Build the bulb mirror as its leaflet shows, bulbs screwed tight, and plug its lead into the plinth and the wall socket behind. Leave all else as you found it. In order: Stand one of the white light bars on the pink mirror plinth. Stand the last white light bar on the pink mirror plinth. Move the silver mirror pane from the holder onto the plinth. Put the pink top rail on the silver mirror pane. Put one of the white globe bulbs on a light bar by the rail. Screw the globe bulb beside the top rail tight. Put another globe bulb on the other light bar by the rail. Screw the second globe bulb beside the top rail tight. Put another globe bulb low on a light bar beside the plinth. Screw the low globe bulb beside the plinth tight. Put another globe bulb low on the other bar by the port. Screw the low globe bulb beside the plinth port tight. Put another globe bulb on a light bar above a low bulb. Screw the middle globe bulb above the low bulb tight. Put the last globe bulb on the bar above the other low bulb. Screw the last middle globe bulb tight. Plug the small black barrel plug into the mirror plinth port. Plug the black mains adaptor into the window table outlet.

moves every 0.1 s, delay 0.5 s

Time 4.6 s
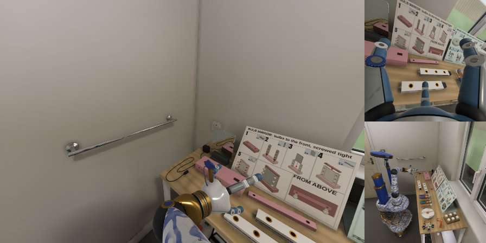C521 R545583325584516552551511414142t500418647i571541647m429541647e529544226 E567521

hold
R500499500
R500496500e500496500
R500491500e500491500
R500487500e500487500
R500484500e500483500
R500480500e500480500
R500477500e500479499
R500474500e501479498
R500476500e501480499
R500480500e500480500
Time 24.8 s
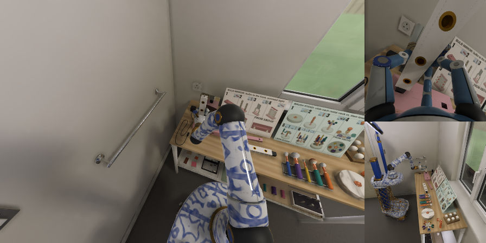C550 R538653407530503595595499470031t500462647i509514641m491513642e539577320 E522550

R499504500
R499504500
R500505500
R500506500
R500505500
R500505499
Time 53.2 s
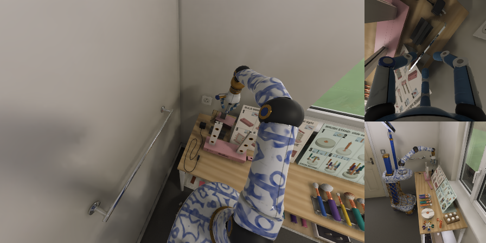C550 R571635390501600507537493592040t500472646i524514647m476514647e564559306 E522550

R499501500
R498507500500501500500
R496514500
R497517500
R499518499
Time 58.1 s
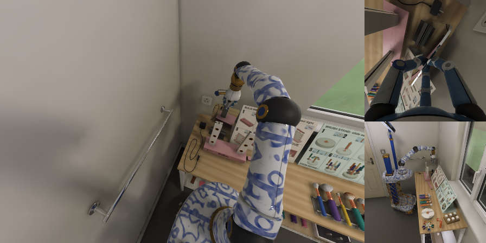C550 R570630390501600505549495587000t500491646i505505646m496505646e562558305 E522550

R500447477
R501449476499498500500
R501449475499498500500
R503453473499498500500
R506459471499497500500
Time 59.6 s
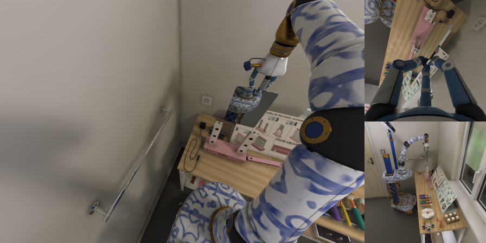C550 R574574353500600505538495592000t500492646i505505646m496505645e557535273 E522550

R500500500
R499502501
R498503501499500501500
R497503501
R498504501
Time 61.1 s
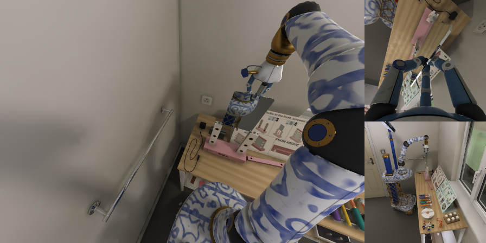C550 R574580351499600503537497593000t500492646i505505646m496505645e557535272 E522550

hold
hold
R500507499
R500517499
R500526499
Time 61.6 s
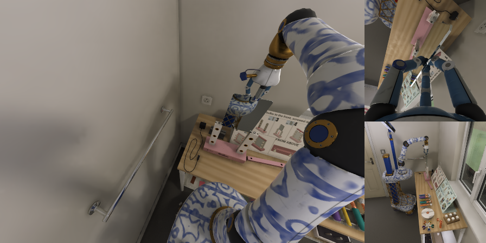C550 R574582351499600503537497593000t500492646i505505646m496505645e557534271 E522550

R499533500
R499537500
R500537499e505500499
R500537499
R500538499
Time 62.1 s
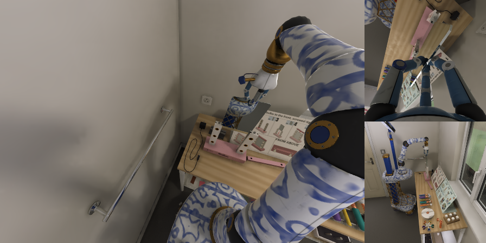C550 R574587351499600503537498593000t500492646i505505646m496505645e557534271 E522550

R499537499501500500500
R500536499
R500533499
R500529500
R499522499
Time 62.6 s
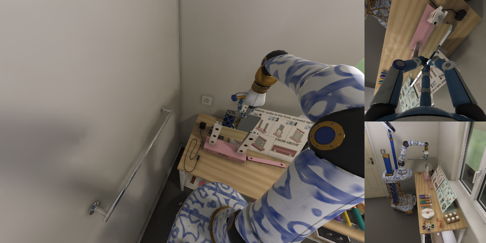C550 R573608351499600503537498593000t500492646i505505646m496505645e558534271 E522550

R500515499
R500507499
hold
hold
hold
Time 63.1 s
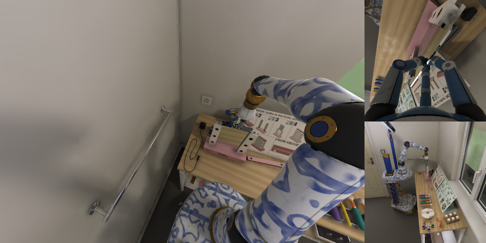C550 R573627351499600504537497593000t500491646i505505646m496505645e560536275 E522550

R500499500
R500501500
R500503500
R500504500
R500504500
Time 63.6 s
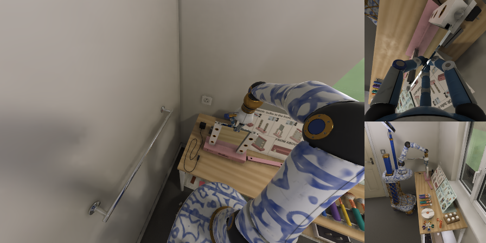C550 R573633351499600504537497593000t500492646i505505646m496505645e561537276 E522550

R500504500500501501500
R500504500
R500504500
R500504500
R500499500
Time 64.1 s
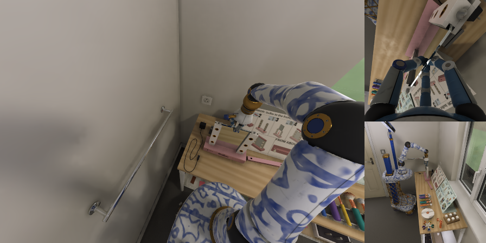C550 R573635351499600504537497593000t500492646i505505646m496505645e561537277 E522550

Rt500533474
hold
hold
hold
hold
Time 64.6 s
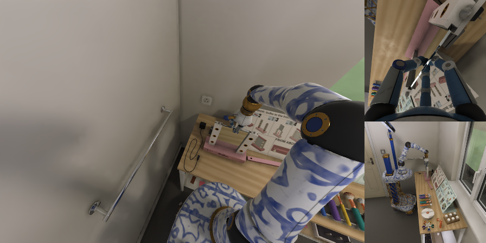C550 R573637352498600504538497592000t500492646i505505645m496505645e562538278 E522550

R499500500t500531477i465478463m534478463
Rt500515492i482489487m518489487
Rt500499500i499500500m501500500
Ri501500500m499500500
Rt500499499i501500499m499500499
R500500500t500499499i501500499m499500499
Rt500497499i503501499m498501499
Rt500490500i509504500m491504500
Rt500486501i513506501m487506501
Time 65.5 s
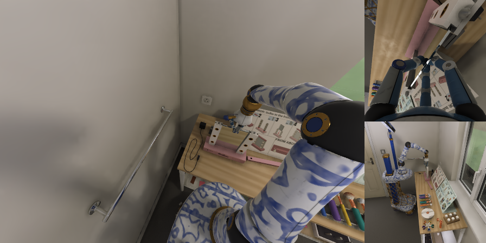C550 R573636351498600504538497592002t500489647i506506646m494506646e562538278 E522550

Rt500491501
hold
Rm497501500
Ri501500500
hold
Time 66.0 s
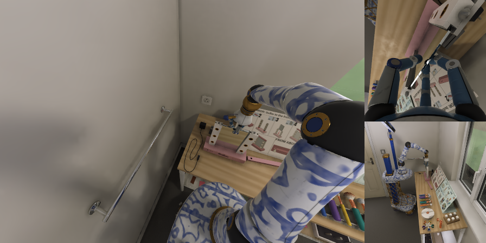C550 R573636351498600504538497592015t500482646i512508646m489509646e562538278 E522550

hold
R500499500
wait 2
R500487499t500499500i501501500m499500500
R502473498501500499500t500494500i506503500m494503500
R508462496505499498500t500488500i511506500m489506500
R515458494510499496500t500484500i514508500m486508500
R526456490515499493500i511507500m488506500
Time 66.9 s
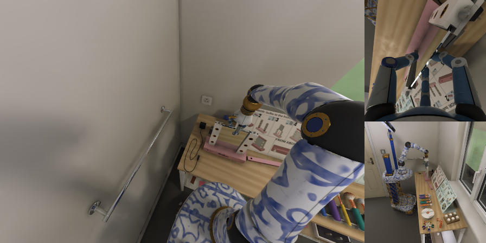C550 R573636351498600504538497592033t500475647i521512647m479513646e562538277 E522550

R537459487517498491500i507504500m493504500
R547472484512498491500
R554488483505498492500
R556508484500499493500
R553524485498499494500
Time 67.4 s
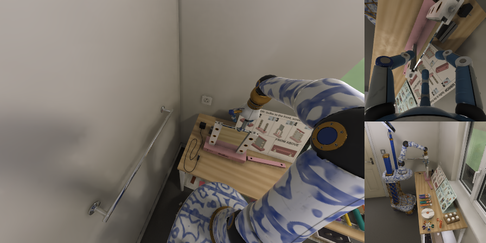C550 R577621350501599512537488592055t500464647i530517647m470518647e557533268 E522550

R546535487498499495500
R541544488498499496500
R535550489497499497500
R531553491496499498500
R527555493494499501500
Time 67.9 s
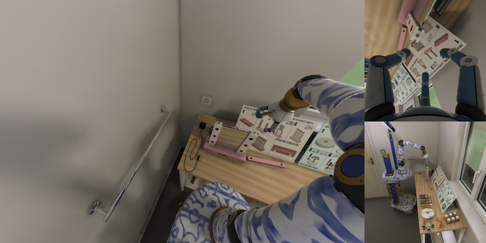C550 R603610342515594529530467590069t500458647i537521647m463521647e554530256 E522550

R524557494492499504500
R521558495491499505500
R518559496491498506500
R514556497492499506500
R512552497493499505500
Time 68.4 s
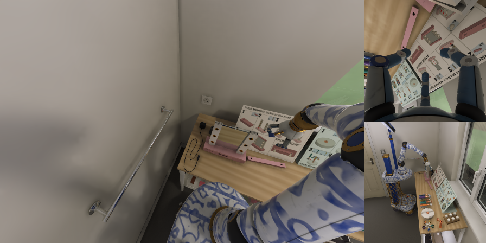C550 R626635335520595525526471592069t500458647i537521647m463521647e568535266 E522550

R509545497494499505500
R507538498495499504500
R506530499496499503500
R504522500497500502500
R502512499499500501500
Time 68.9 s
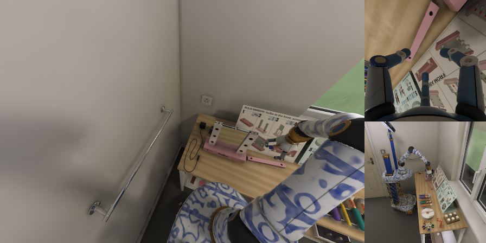C550 R637666332509599510526488596069t500458647i537521647m463521647e589551281 E522550

hold
R499500500500500500500
hold
R500501500
R499507499
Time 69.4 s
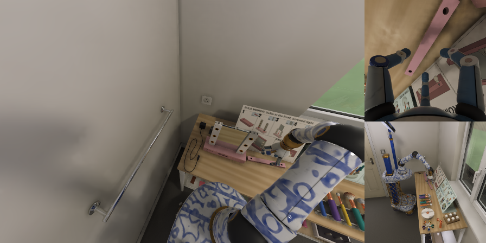C550 R641684331501600501524499597069t500458647i537521647m463521647e599566289 E522550

R498515499
R498519499
R499520499
R500516500
R500511500500500500500
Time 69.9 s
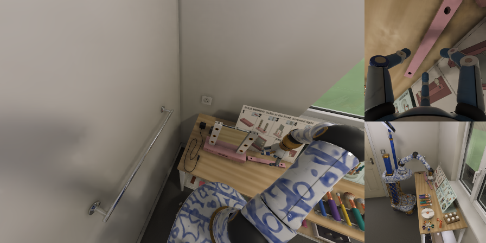C550 R641686331500600500524500597069t500458647i537521647m463521647e600567289 E522550

R500506500
hold
hold
Rt500506500i495497500m505497500
Rt500512500i490495500m509495500
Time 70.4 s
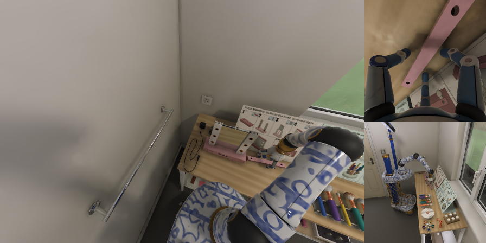C550 R640696331500600500524500597069t500458647i537521647m463521647e602573292 E522550

Rt500512500i490494500m510494500
Rt500513500i490494500m510494500
Rt500512500i490494500m510494500
R500501500500500500500t500506500i490494500m509495500
Rt500500499i500501500m505497500
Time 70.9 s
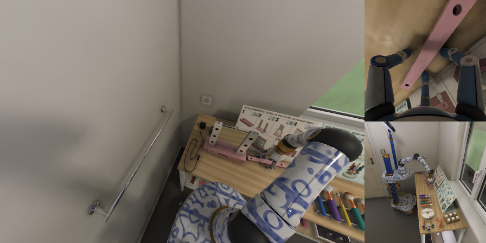C550 R640697331500600500524500597068t500459647i537521646m464521646e602574292 E522550

R500502501t500503498i499499499
Rt500512496i491494496m509494496
Rt500519493i481488491m518489490
Rt500524490i476485487m525485485
Ri482486489m518485488
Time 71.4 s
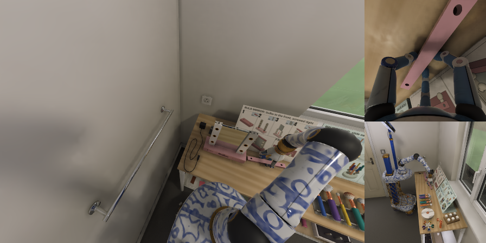C550 R640697330500600500524500597037t500473648i523514647m478514647e602574292 E522550

R500498501i491486493m508485493
R500493501i497486496m502485496
R500485500i497485496m501484496
R500478499i498484495m501483496
R500477500
R500479500i491488492m510488492
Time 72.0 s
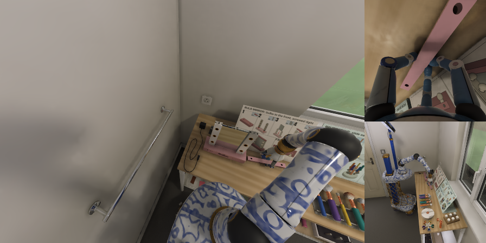C550 R640697330500600500524500597020t500474647i508512642m493512641e602574292 E522550

R500485500
R500493500
hold
hold
R496489494
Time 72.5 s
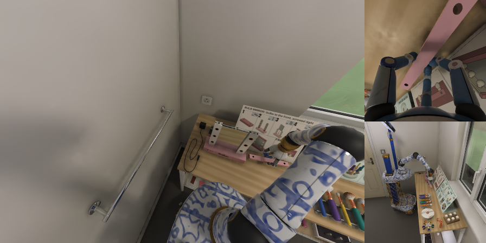C550 R640689331500600500524500597020t500473647i508511642m492511642e600568290 E522550

R491477487
R487466481i491487492m508486492
R483461478501500500500
R473460479504501495500
R464462483508501491500
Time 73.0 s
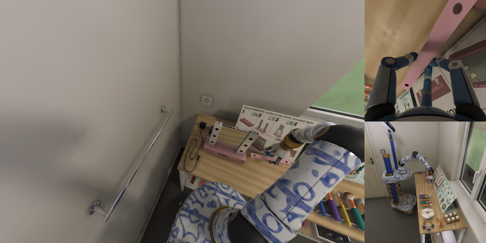C550 R640685330500600500524500597020t500474647i508512642m493512642e599566289 E522550

R458462488512501490500
R458462491513502490500
R460462495510502493500
R460461500508501496500
R461460504506501500500
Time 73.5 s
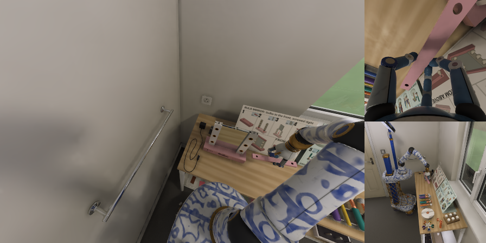C550 R631667321504600503525496597020t500474647i508512642m493512642e587548278 E522550

R463460508503502503500
R464460514502502504500
R464461519502501504500
R465465524501501505500
R466469532500501506500i492486493m507485493
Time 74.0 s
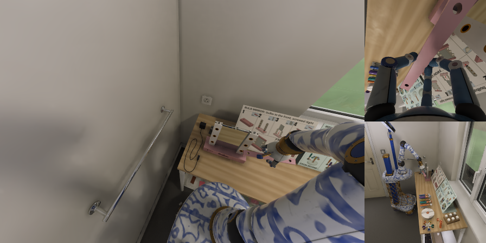C550 R609646318521595524525472593020t500474647i508512642m493512642e558531257 E522550

R470479540494501509500
R475489544487502511500
R481499544483502511500
R486506539482501509500
R492510531485501506500
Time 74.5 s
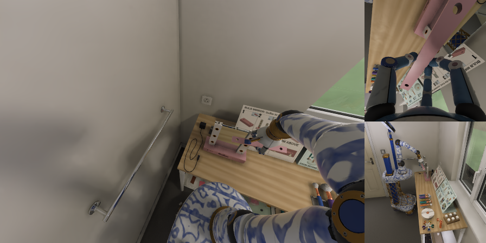C550 R589625326517595528529468590020t500474647i508512642m493512642e543529246 E522550

R495510524489501505500e524521541
R497506512494500503500
R500502503
hold
hold
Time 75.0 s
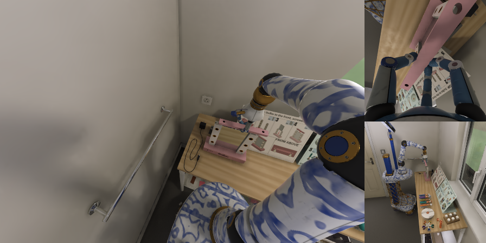C550 R576620346501600504536496593020t500474647i508512642m493512642e558534268 E522550

hold
R501502500500501499500
R501504501499502498500
R501504501499502499500
R501505500
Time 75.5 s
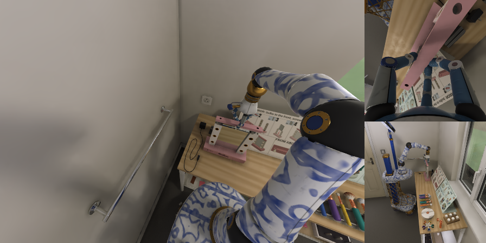C550 R575623353497600493536508593020t500474647i508512642m493512642e564539280 E522550

R500505499
R500505500
R500505500
R500506500i493485493m507484493
R500506500
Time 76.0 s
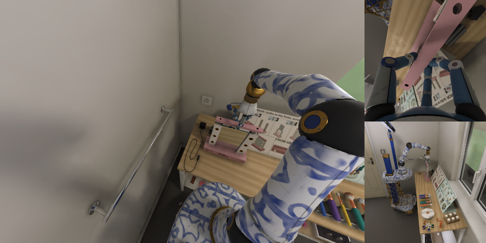C550 R575624353498600492538508592020t500474647i508512642m493512642e564540281 E522550

R500505500
R500505500
R500505500
R500505500
R500508500
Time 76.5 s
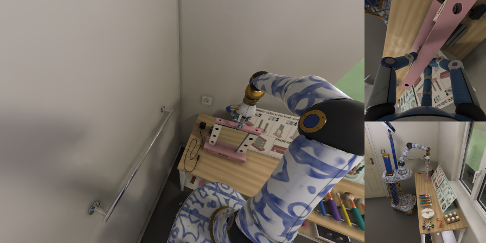C550 R575628353498600492538508592020t500474647i508512642m493512642e565540282 E522550

R500499500
Ri491488493m508487493
hold
R500500500
hold
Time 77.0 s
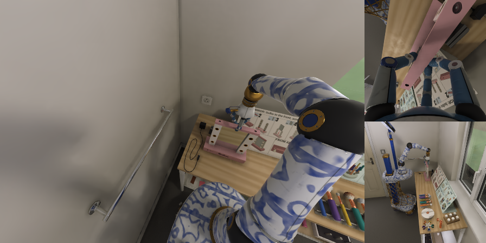C550 R575630353498600492538508592020t500474647i508512642m493512642e565541283 E522550

hold
Rt500513495i495493496m505493496
Rt500501500i499499500m501499500
Rt500499500i501500500m499500500
Rt500499500i501501500m498501500
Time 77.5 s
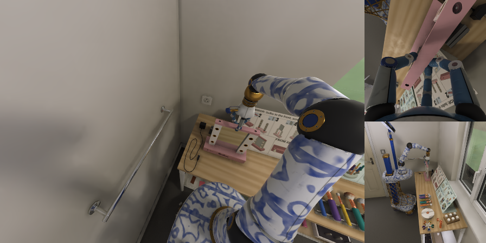C550 R575629353498600492538508592020t500474647i507512642m494512642e565541282 E522550

Rt500499499i502501500m498501500
Rt500498499i503501500m497501500
Rt500493499i512504502m487504502
Rt500488500i519506504m480506504
Rt500491500i519506504m480505504
Rt500497500i514503502m486503502
Rm492501501
Ri504500500
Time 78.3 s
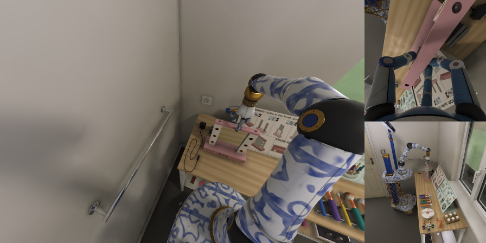C550 R575630353498600492538508592025t500471647i509513642m492514642e565541282 E522550

R500496500
R500489501
R500483501
R500480501
R500483501
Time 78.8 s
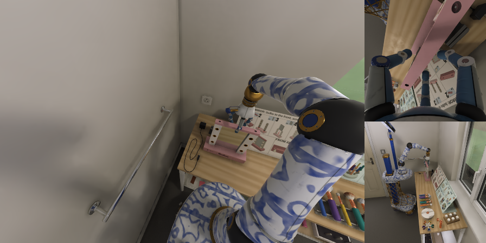C550 R575630353498600492538508592059t500461647i532519646m469519646e565541282 E522550

R500492501
hold
hold
hold
R500494499505500498500t500505500i496498500m504498500
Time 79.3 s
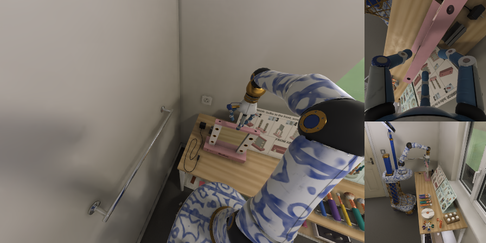C550 R575623353498600492538508592061t500461647i533519646m467519646e564540281 E522550

R500488498511500497500
R499483497515500496500t500505500i496498500m504498500
R500481498517500495500t500504500i496498500m504498500
R500482499516500496500t500506499i494496499m506496499
R500484498514500497500t500502500i499499500m501499500
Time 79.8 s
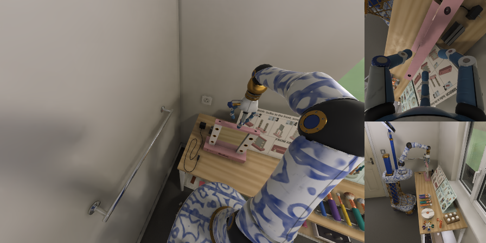C550 R575621354498600492538508592061t500461647i533519646m467519646e564540281 E522550

R500487499511500497500t500505499i495497499m505497499
R500491499508500497500t500499501i501501501m499501501
R500495500505500499500
hold
R501500500t500499500
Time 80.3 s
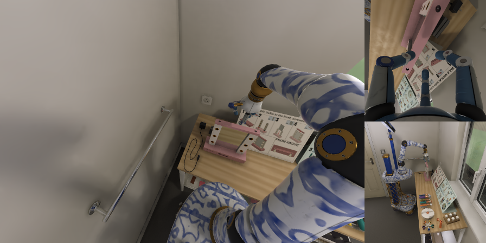C550 R575612354506598518538481591046t500469647i527516646m473516646e555532265 E522550

hold
hold
B500498500
B500494500
B500490500
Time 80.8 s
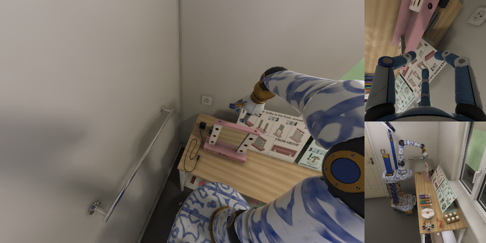C550 R575608354509595531537468587045t500470647i526515647m474515647e550530258 E522550

B500486500
B500482500
B500477500
B500473500
B500470500
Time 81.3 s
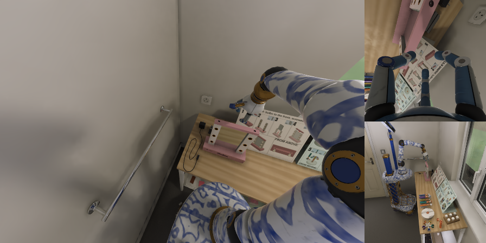C550 R575608354509595531537468587046t500469647i527516647m474516647e550530258 E522550

B500466500
B500462500
B500460500
B500456501
B500454500
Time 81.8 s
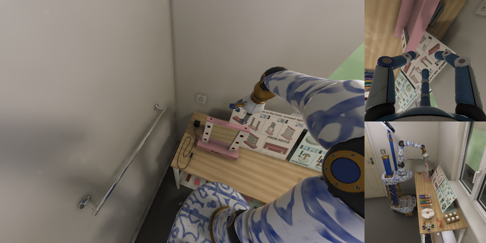C550 R575608354509595531537468587046t500469647i527516647m474516647e550530258 E522550

B499451500
B499448500
B500446500
B500444500
B500444500
